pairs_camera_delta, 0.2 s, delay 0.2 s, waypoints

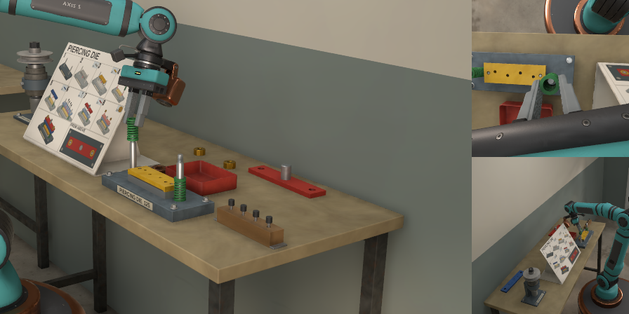R -235 -84 1809, -24 97 0, -80 -19 57, 25. Base. Camera 590, 3 -96 -28

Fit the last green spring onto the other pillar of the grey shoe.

position x=-2 y=+48 z=+14 rotation rx=-0.1 ry=+0.1 rz=-0.3 grip=-25 | base forward=+0 left=+0 turn_left=+0.0
